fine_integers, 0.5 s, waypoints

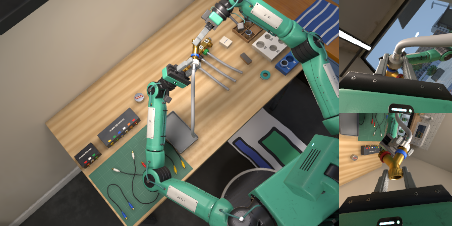R 688 -2 1363, -7 88 -47, -48 38 79, 33. L 629 53 1341, -26 -73 63, -43 -50 -75, 33. Camera 150 370 2332, 35 -12 -93, -57 -82 -11
68779,-202,136331,-6815,24477,14982,3325,62949,5273,134056,-674,-11599,23485,3289

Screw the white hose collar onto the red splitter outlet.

68717,-240,136354,-6740,24488,14983,0,62622,5496,134056,-756,-11608,23500,2591
